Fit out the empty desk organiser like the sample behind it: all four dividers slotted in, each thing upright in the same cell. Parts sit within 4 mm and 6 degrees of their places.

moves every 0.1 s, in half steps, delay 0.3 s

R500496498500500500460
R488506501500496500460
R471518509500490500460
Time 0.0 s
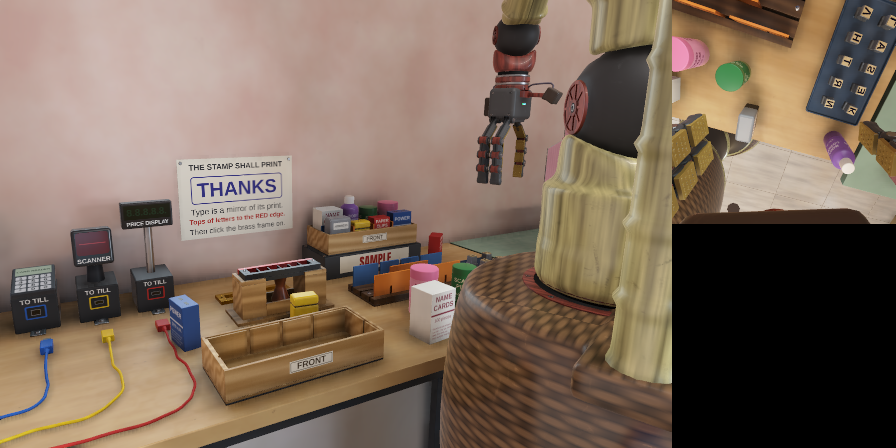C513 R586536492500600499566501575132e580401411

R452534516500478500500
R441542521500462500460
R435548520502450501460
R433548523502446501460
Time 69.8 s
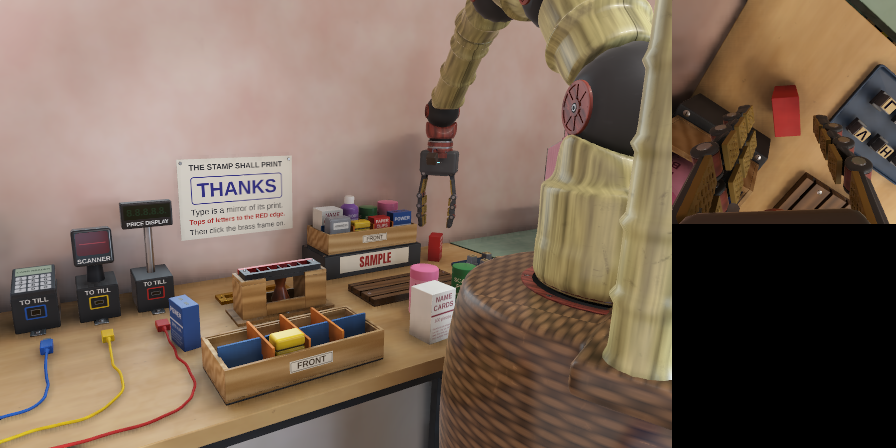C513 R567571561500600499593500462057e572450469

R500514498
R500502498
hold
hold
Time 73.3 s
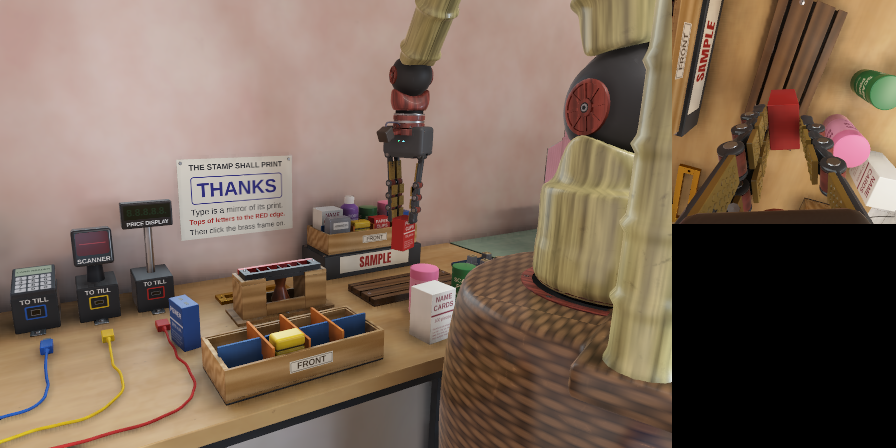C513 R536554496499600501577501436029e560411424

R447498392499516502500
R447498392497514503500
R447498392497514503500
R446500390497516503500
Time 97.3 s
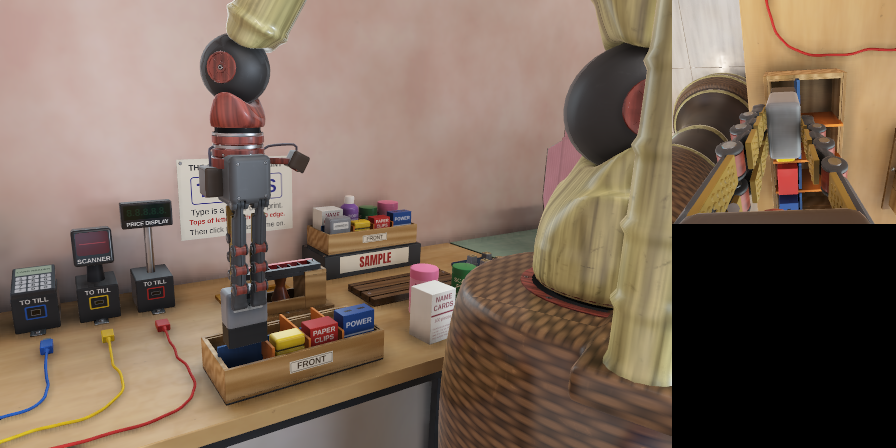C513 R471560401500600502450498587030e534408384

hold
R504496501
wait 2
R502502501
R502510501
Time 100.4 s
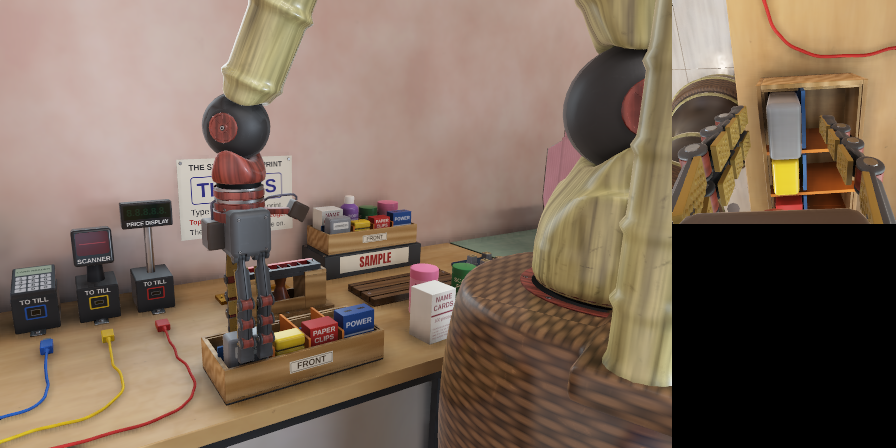C513 R471577402500600502451499587070e523417387

R523450519
R556456544
R580470565500498500500
R590480573
R592488574500498500500
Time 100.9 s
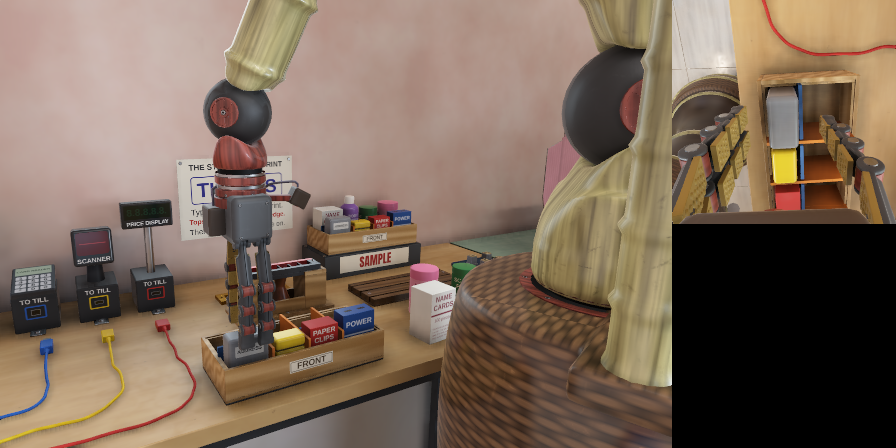C513 R473571403500600502451498587070e527413387

R592492574
R592494574501498498500
R593496576501498498500
R593496576501496498500
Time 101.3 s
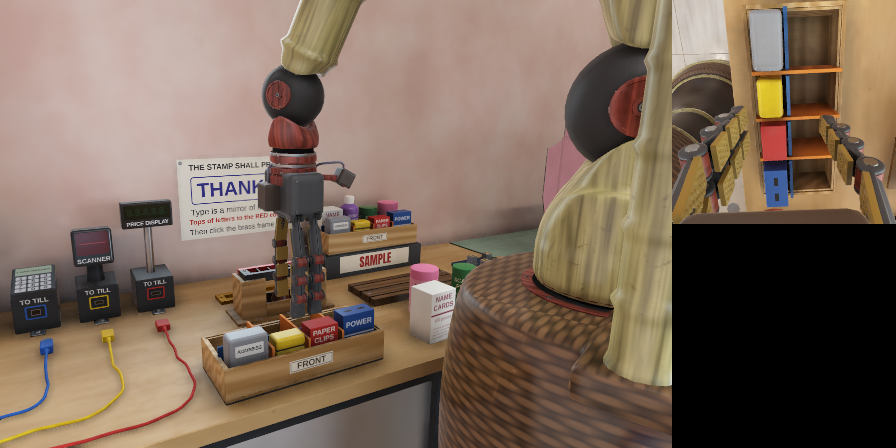C513 R489567417499600501450499586070e539409391

R595498576
R595498576503498497500
R595498576503498497500
R594498574
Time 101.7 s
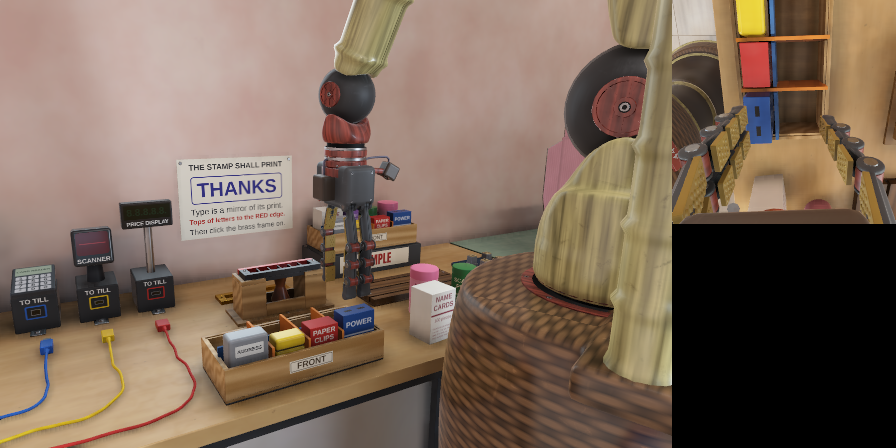C513 R507566431499600500448499585070e548407397

R594498574501498498500
R595498576
R593498576501498498500
R593500576503498497500
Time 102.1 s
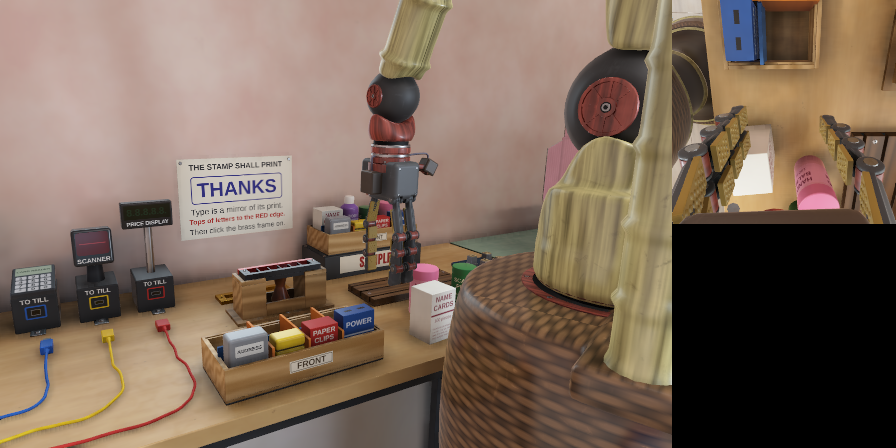C513 R525566446499600501447499585070e556406403

R592500574503498497500
R592498574501498498500
R590498573501498498500
R577498563
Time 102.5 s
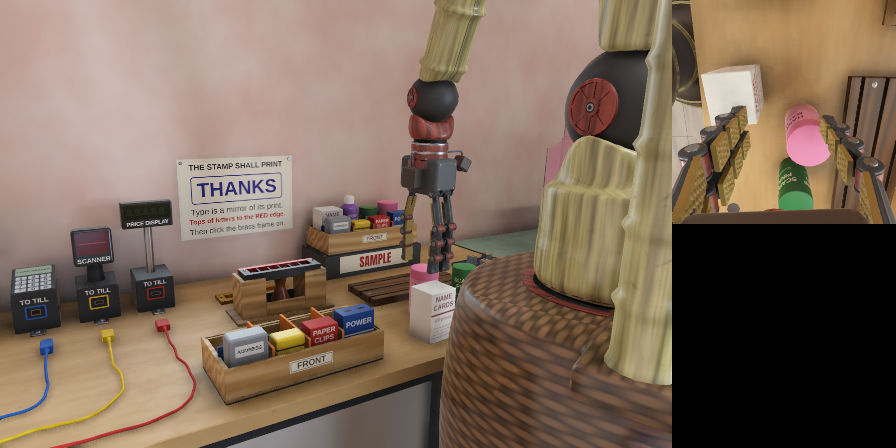C513 R543566461499600500445499584070e563407410

R561500547
R538500528
R517500512
hold
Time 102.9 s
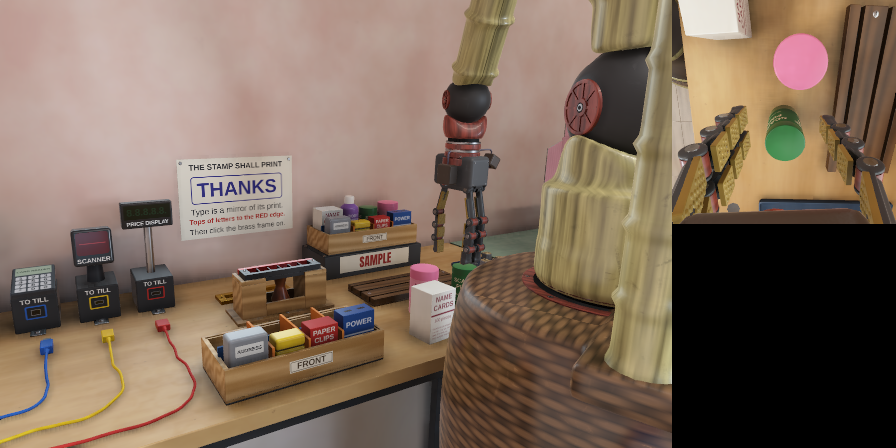C513 R561567476499600501444499583070e570410418

hold
R500496498
hold
hold
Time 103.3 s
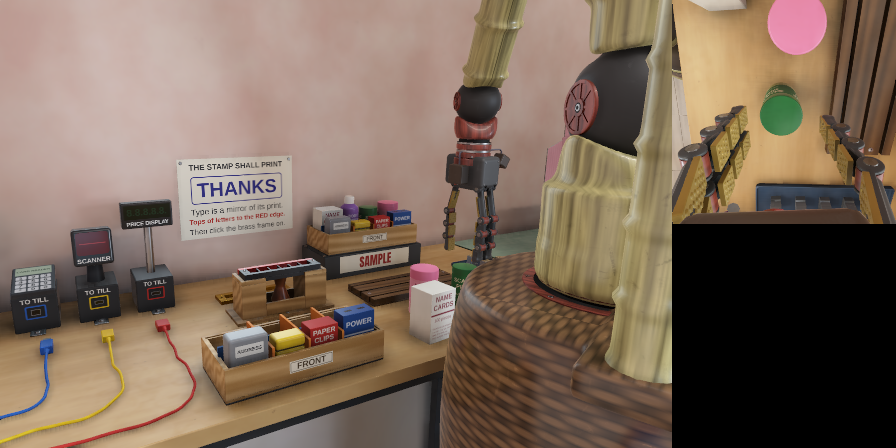C513 R566567480499600501444499583070e572411421

hold
R499496496
hold
R499496496
hold
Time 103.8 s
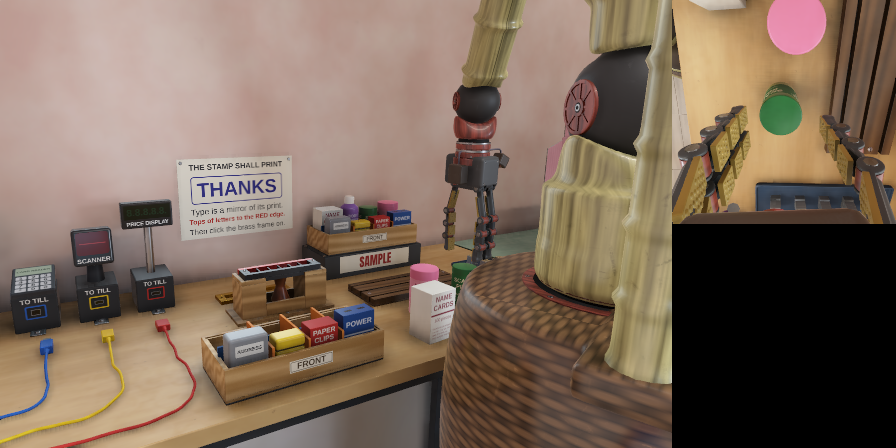C513 R566567480500600501444499583070e572411421

hold
R501512496500500500494
R502526493
R502532493
R501526498
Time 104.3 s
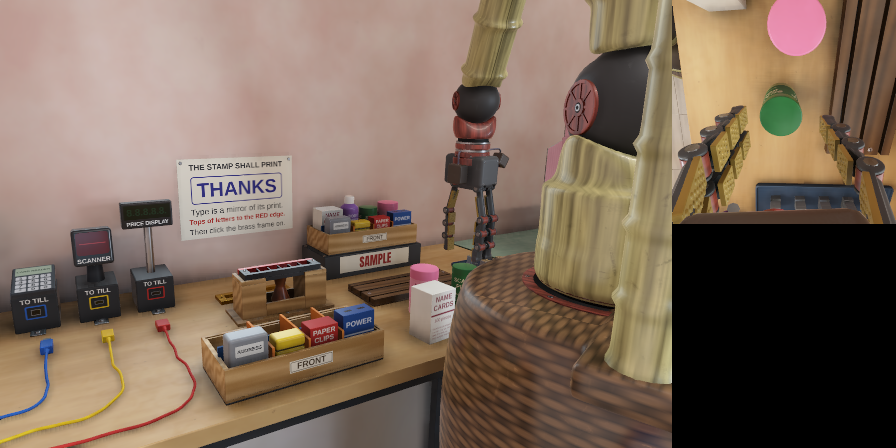C513 R565567480500600501444499583070e572411420

R500522498
R499520496
R499512496
R501502498
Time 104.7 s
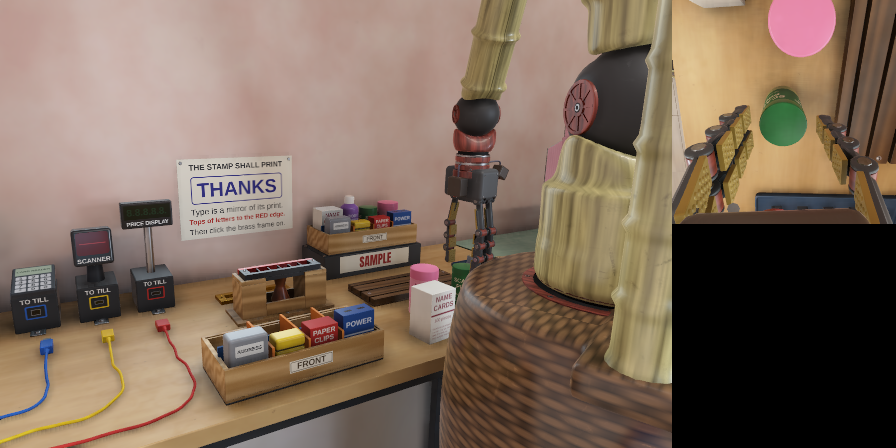C513 R566573479500600501444499583064e572414424

hold
hold
hold
R499498496500500500479
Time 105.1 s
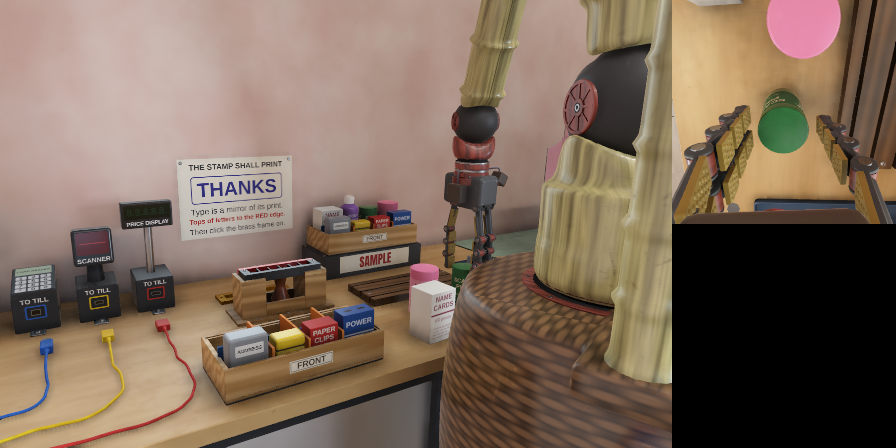C513 R566576479500600501444499583064e571415427

hold
hold
R501496498
hold
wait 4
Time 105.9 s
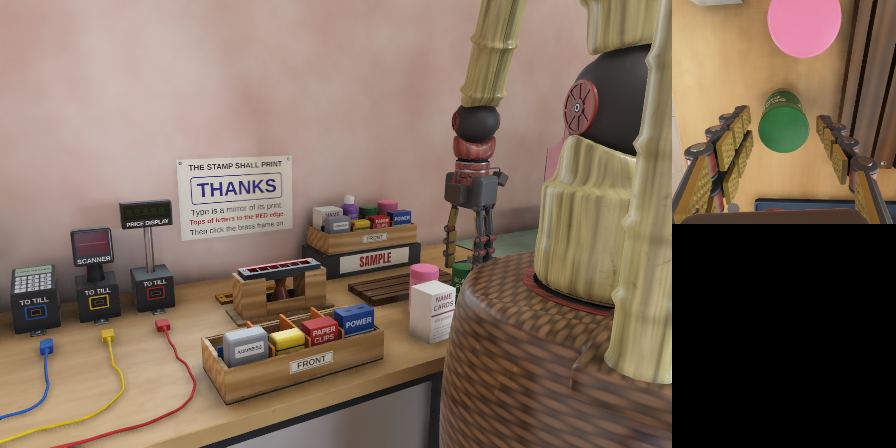C513 R566576479500600501444499583064e571415427

hold
hold
hold
R500484498
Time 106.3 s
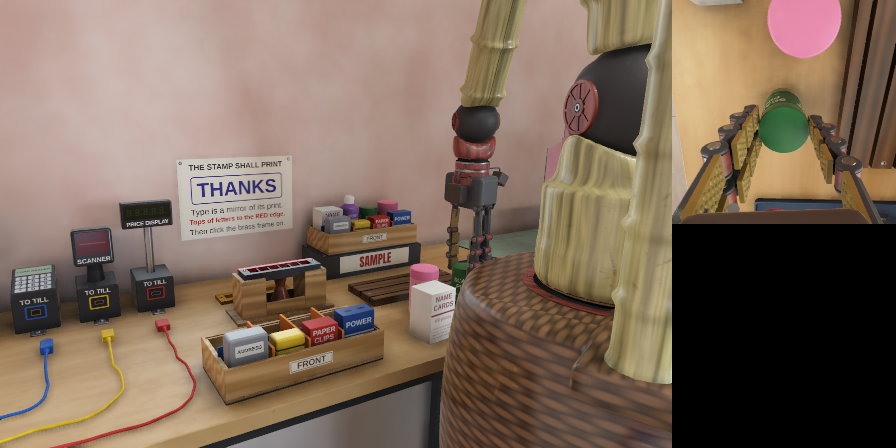C513 R566576479500600501444499583046e571415427

R500464498
R499432496
R497406495
R489388490
R477384481500502500500
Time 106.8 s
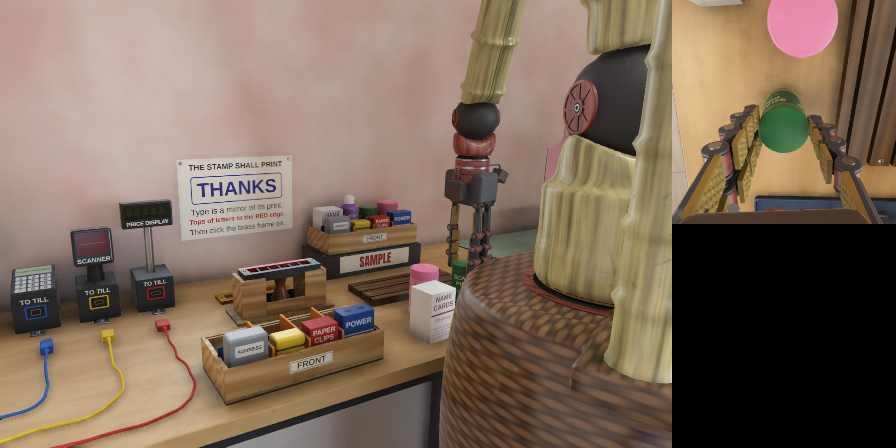C513 R566572479500600501444499583046e572412422

R455408468
R428448450498502500500
R408484436498502500500
R398496430498504500500
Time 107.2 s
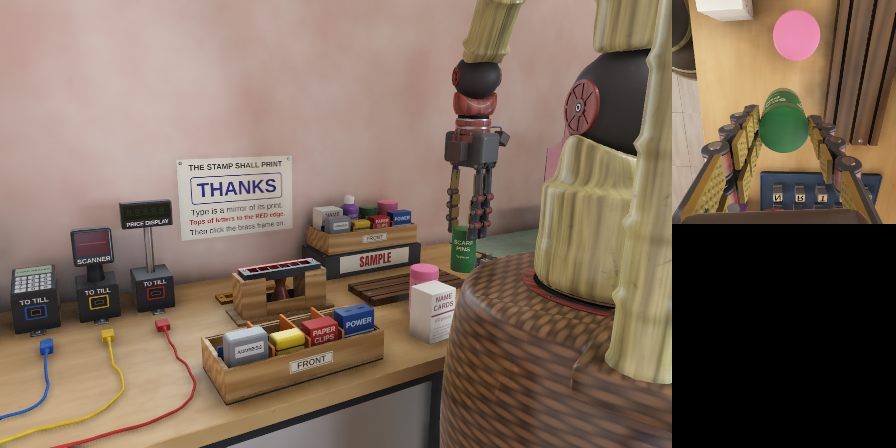C513 R563553477500600502445498583046e572404409

R398498428
R399498426499502502500
R402498427
R400498430499502502500
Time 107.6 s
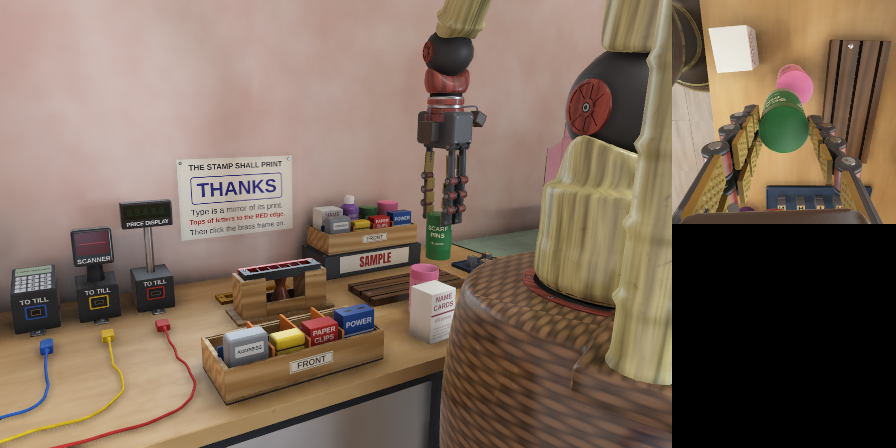C513 R547547467501600502446499584046e569400398

R400500430
R398502430499504502500
R400504430
R400508430497502505500
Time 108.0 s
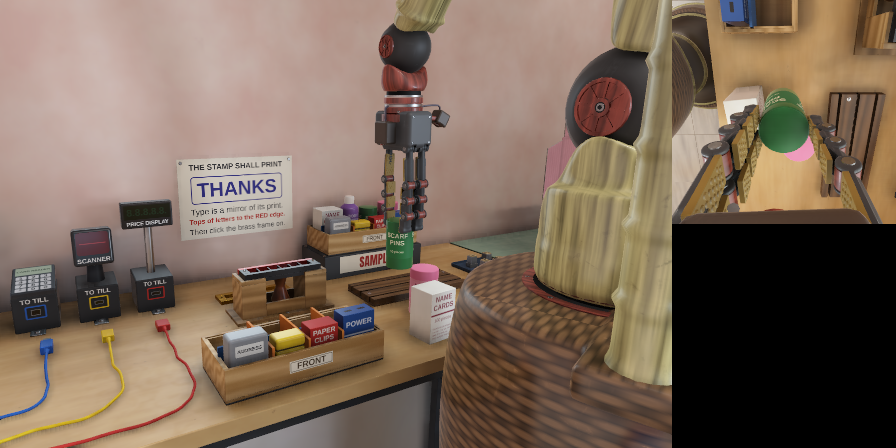C513 R527547453502600502447499585046e564400392

R403516431497502505500
R408526434
R423536447499502502500
R450542463
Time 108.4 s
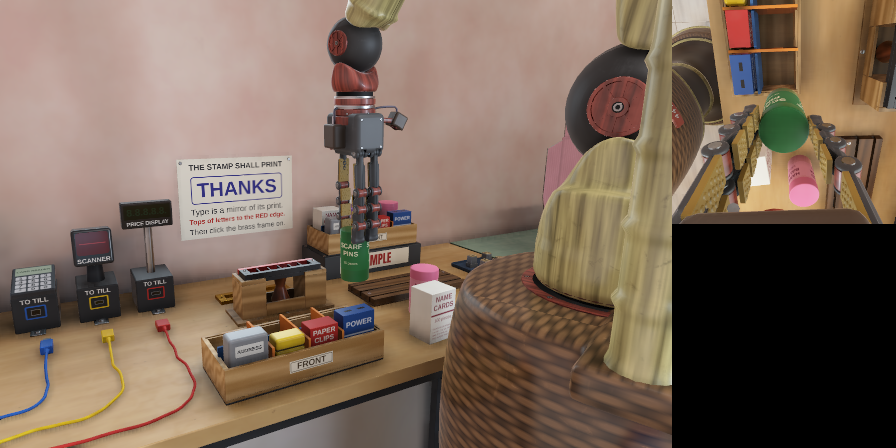C513 R507548439502600502449499586046e557401391

R475534481
R494516493
hold
hold
